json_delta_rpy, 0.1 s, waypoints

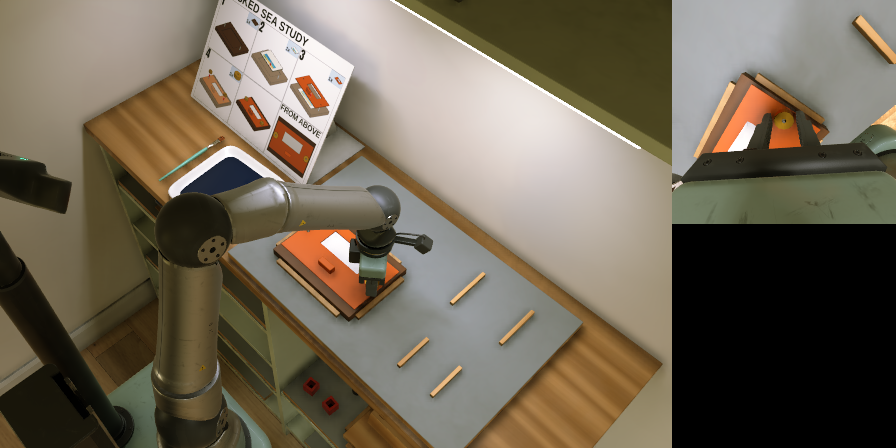R 456 -6 58, 0 0 -100, -76 -65 0, 34. Base. Camera -104 -497 1203, 42 44 -79, 73 -69 0

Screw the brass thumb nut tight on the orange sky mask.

{"arm": {"position": {"x": 0.3, "y": -0.1, "z": 0.7}, "rotation": {"roll": 0.0, "pitch": 0.0, "yaw": 28.0}, "grip": 0.32}, "base": {"forward": 0.0, "left": -0.4, "turn_left": 0.0}}
